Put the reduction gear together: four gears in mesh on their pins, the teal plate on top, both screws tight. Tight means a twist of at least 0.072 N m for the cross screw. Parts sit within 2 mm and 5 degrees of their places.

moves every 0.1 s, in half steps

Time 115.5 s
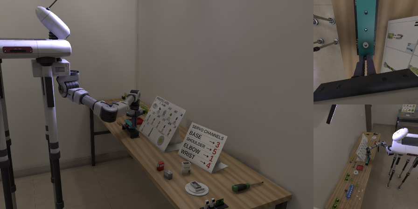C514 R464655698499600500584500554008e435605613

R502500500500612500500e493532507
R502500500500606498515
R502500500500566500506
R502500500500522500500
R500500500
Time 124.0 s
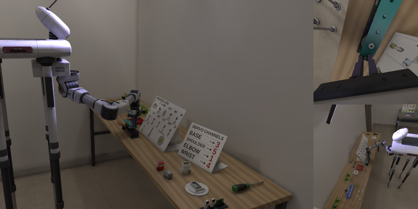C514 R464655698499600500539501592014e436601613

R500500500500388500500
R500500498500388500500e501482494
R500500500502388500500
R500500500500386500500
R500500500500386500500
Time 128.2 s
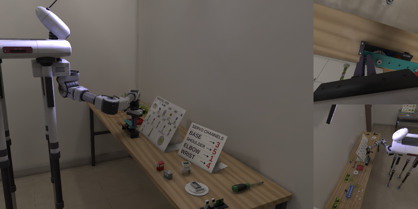C514 R464655698500600500427500568008e437594612

R502500500500612500500e496524502
R502500498498612500500
R502500498500614500500
R502500500500614500500
R502500500500612500500e496524504
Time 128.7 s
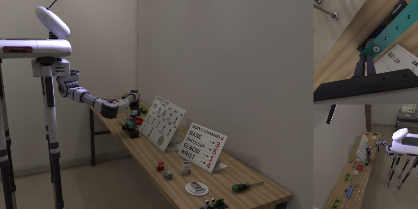C514 R464655698499600500525500597008e436600613

R502500500500612500500
R502500500500614500500
R502500500498614500500e495530505
R502500500498612500500
R502500500500604500515
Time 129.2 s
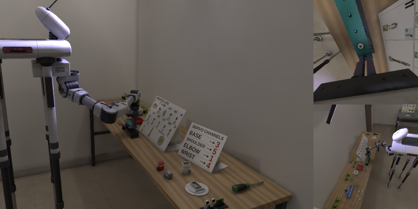C514 R464656698499600500597501525008e434607614

R502500500500566498506
hold
hold
R502500500500500500500
hold
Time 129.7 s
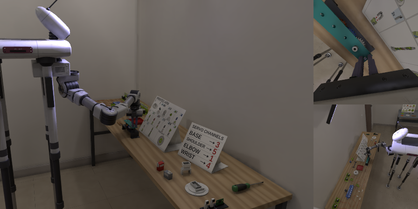C514 R464656698500600500600500496014e434609614

hold
hold
R498500500500452500500
R500500500500404500500
R500500500500388500500e505476495
R500500500500388500500
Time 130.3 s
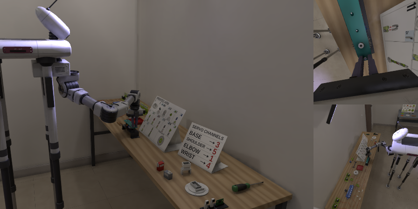C514 R465655698500600500591500541014e435605613

R500500500500386500500
R500500500500386500500
R500500500500388500500
R500500500500388500500e502484496
R500500500500386500500
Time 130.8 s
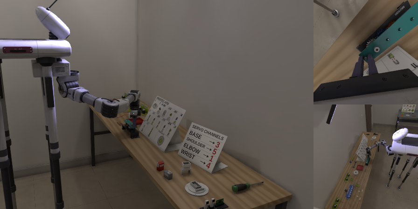C514 R464656698500600499498501600014e436598613

R500500500500386502500
R500500498500388500500
R500500500500388500500
R500498500500386500500e502486500
R500500500500386500500
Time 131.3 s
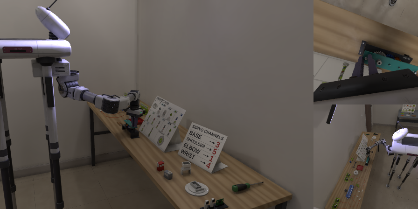C514 R464656698500600499417501555014e437592613

R500500500500388500500
R500500500500388500500
R500500500500388502500e502488502
R500500500500386502500
R500500500500386500500
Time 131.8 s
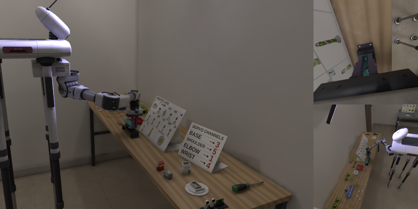C514 R464656698500600500417500444014e438588612

R500500500500388500500
R500500500500388500500e500492498
R500500500500386500500
R500500500500386500500
R500500500500388500500
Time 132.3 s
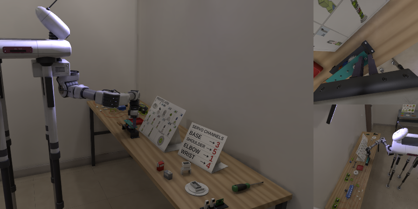C514 R464656698501600500509500400014e438584613

R500500500500388500500e500494500
R500500500500394500486
R500500500500434500500
hold
hold
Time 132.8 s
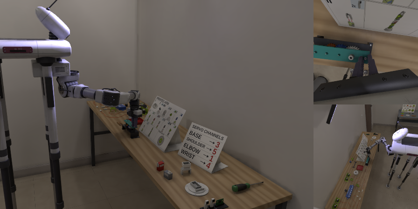C514 R464656698500600501572500431014e438583613

R500500500500500500500
hold
hold
hold
R502500500500548500500
R502500500500594500500
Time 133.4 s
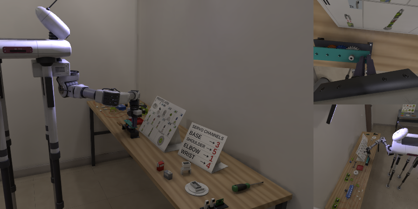C514 R464656698500600501562500422008e438583613

R502500500500612500500e498516496
R502500500500614500500
R502500500500614500500
R502500498500614500500
R502500498500614500500
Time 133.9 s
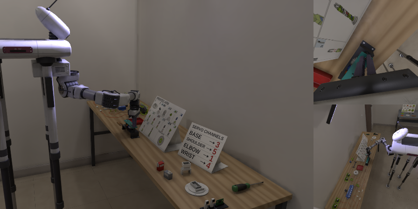C514 R464656698500600500463500407008e438586612

R502500498500614500500e498516500
R502500498500614500500
R502498498500614500500
R502498498498614500500e498518498
R502498498498614500500
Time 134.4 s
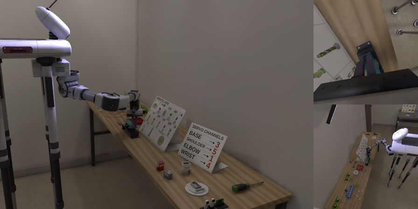C514 R464656698500600500401500488008e437590612

R502498498498614498500
R502498498500614498500
R502498498500614500500e496522500
R502498498500614500500
R502498498500614500500
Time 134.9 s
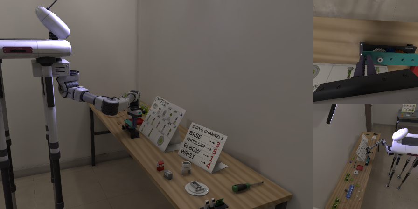C514 R464656698500600500442500581008e436595612

R502498498498614500500
R502498498498614500500
R502498500498614498500e496526502
R502498500500614498500
R502498500500612500500
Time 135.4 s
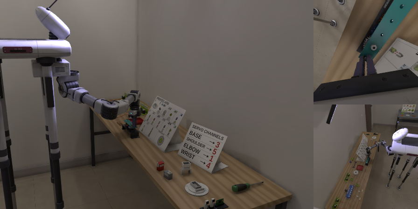C514 R464656698500600500544500590008e435601613

R502498500500612500500
R502498500500614500500
R502498500500614498500
R502498500500604498515e493530505
R502498500500564500506
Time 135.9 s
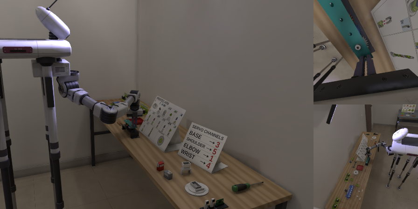C514 R464656698500600500600500508008e434608614

R502498500500524500500
hold
hold
hold
hold
hold
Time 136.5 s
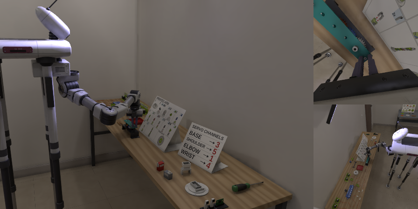C514 R464656698500600500600500497014e434609614

R500500500500452500500
R500500500500404500500
R500500500500388500500
R498500500500388500500
R500500500500388500500e504480496
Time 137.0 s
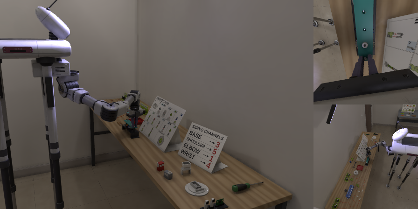C514 R464656698500600500573500568014e435603613

R500500500500388500500
R500500500500388500500
R500500498500386500500
R500498500500386500500
R500500500500388500500e502486498
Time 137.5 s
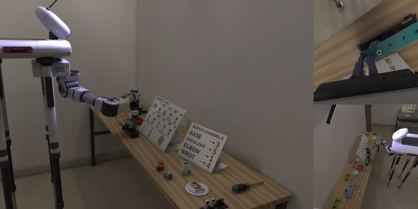C514 R464656698500600499486501599014e437596613

R500500500500388500500
R500500500500388500500
R500498500500388500500
R500500500500388502500e502486500
R500500500500386502500
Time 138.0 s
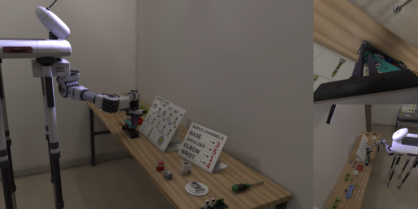C514 R464656698500600499407501536014e437591612

R500500500500386500500
R500500500500388500500
R500500500500388500500e500490496
R500500500500388500500
R500500500500388500500
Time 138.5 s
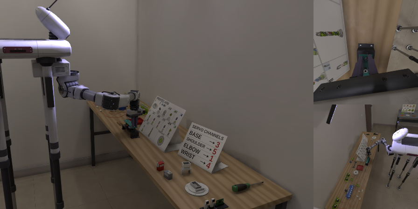C514 R464656698501600500431500428014e438587612

R500500500500386500500
R500500500500386500500e500490498
R500500500500388502500
R500500500500388502500
R500500500500388500500
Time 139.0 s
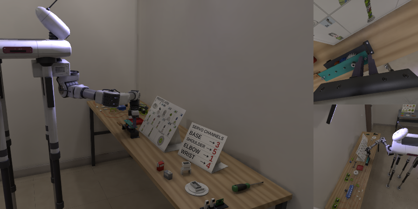C514 R464656698500600500530501405014e438583613

R500500500500394500486e500494498
R500500500500434500500
R500500500500478500500
hold
hold
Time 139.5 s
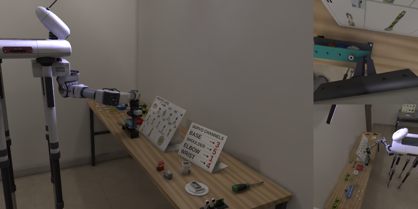C514 R464656698500600501572501431008e438583613

hold
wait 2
R502500500500546500500
R502500500500594500500
R502500500500612498500e498512496
R502500500498614498500
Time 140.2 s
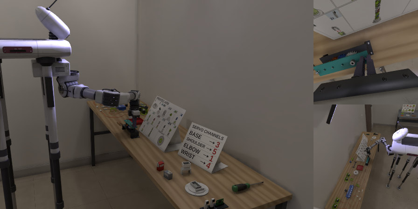C514 R464656698500600501525501403008e438584612

R502500500500614500500
R502500498500614500500
R502500498500614500500e498514498
R502498498500612500500
R502498498500612500500
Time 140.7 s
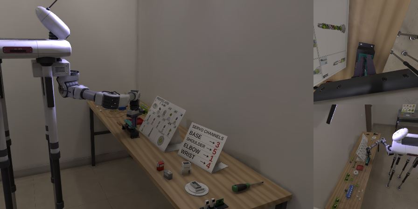C514 R464656698500600500427500431008e438587612

R502498498500614498500e498516500
R502498498498614498500
R502498498500614500500
R502498498500614500500
R502498498500614500500e496520498
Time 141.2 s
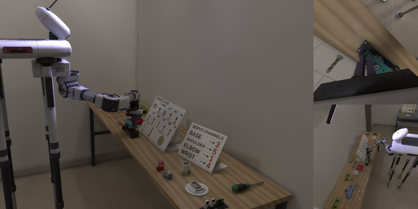C514 R464656698500600500405500531008e437591612

R502498498498614500500
R502498498498612500500
R502498498500612500500
R502498498500614498500e496522500
R502498498498614498500
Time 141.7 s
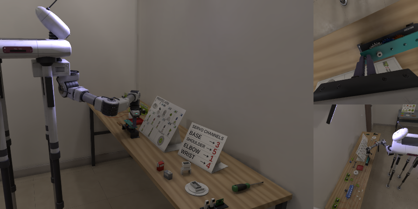C514 R464656698500600500481500598008e436597612

R500498498500612500500
R500498500500612500500
R500498500500614500500e494526503
R502498500500614500500
R502498500500612500500
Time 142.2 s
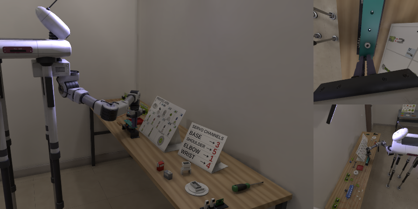C514 R464656698500600500577500564008e435603613

R500498500500612500500
R500498502500606500515e495528507
R500498502500566500506
R502498502500524500500
hold
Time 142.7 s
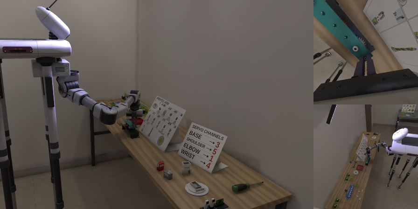C514 R464656698499600500600501497007e434608614

hold
hold
hold
hold
R498484500500498500500
R498468502500494500503
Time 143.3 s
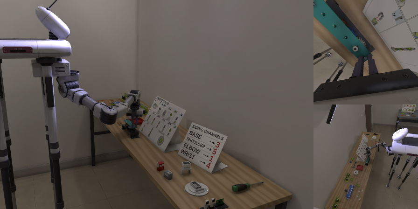C514 R464654698499600500600501498014e434608614

R496462504500478500500
R495464509500456500500
R492476517500428500500
R491492523500406500500
R487500526500396500500e514486518
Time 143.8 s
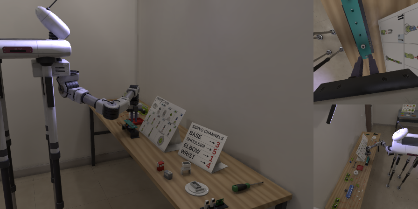C514 R463647702500600500588500548017e438601616

R489500523500392500500e512490517
R487500524500392500500
R489500523500392500500
R489500525500392500500
R487500526500392500500
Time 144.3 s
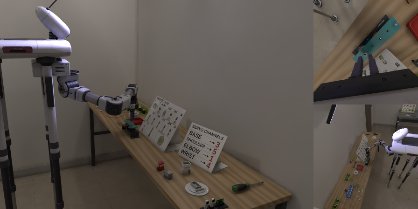C514 R459647708500600499505501600017e441596621

R487500526500392500500e513490521
R489500525500392502500e510496517
R489500523500392502500
R487500524500392500500
R487502526500392500500
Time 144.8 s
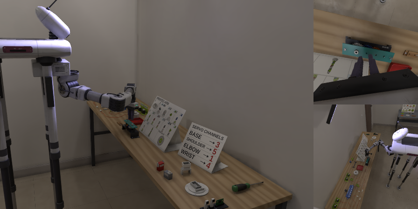C514 R456647715500600499417501556017e445592626

R489502525500392500500e511492521
R489500525502392500500e508496519
R489498525502392500500e509492521
R489500523500392500500e509490521
R487502524500392500500e509490523
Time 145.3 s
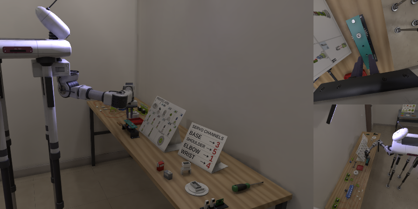C514 R453647722501600500409501458017e447590632

R487500526500392500500e509490523
R487500526500390500500e509490523
R489500523500390500500e507494523
R489500523500392500500
R487500526500392500500
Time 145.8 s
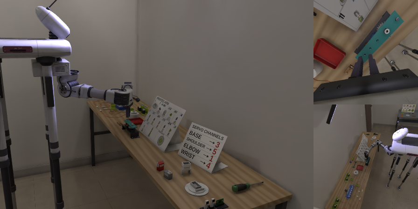C514 R450647729501600501489501401017e450587639

R487502526498394500500
R489502523500404500500
R492506519500418500500e504504518
R495510511500444500500
R497516506500468500500
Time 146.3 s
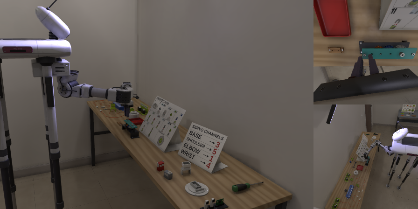C514 R447649734500600500565500424017e451587644

R496520504500482500500
R498522502500490500500
R500522502500496500500
R500520500500498500500
R500512500
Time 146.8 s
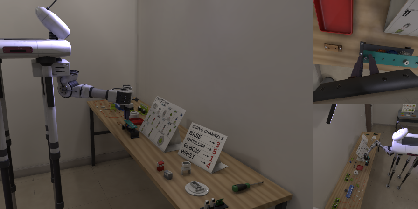C514 R446654735500600500572500430017e451589645

R500504500
hold
hold
R500500500500494500500
R500500498500490500483
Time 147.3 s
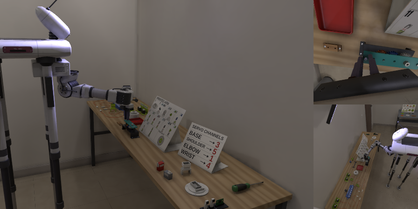C514 R446655735500600500574500433017e451589645

hold
R500500500
hold
hold
hold
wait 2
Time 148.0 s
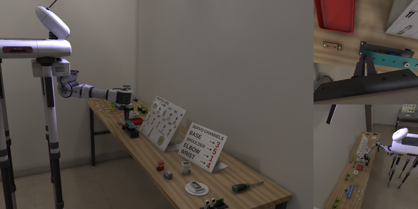C514 R446655735500600500575500434008e451589645

R502500500500548500500
R502500500500596500500
R502500500500612500500e498520496
R502500500502614500500
R502500500502614500500
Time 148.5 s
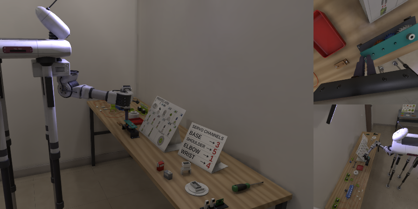C514 R446655735500600500507500400008e451592645

R502500500500614500500
R502500500500616500500e496524502
R502500500500616500500
R502500500500614500500
R502500500500614500500
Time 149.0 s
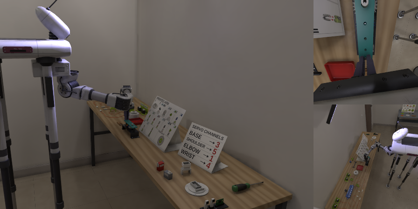C514 R446655735500600500415500447008e450597645

R502500500500614500500e496522498
R502500500500614500500
R502500500500614498500e494528503
R502500500500614498500
R500500500500614500500
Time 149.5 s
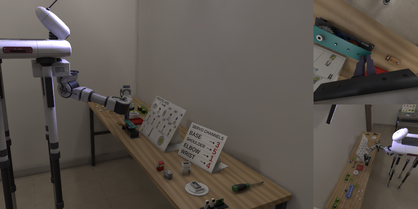C514 R446655735500600500413500550008e448604645

R500500500500614500500
R500500500500614500500e498506500
R500500500500614500500e500498502
R500500500500614500500
R500500500500614500500e500500500
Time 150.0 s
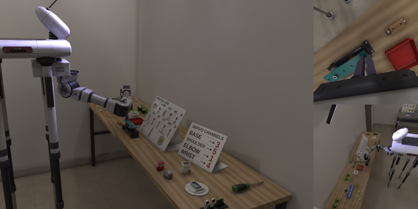C514 R446655735500600500503500600008e447607646

R500500500500614500500e504488498
R500500500500614500500
R500500500500614500500
R500500500500606500515
R500500500500568500506
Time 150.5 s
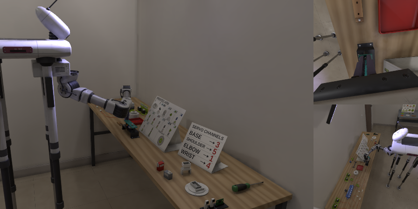C514 R446655735500600500589500546008e447609646

hold
hold
hold
hold
hold
hold
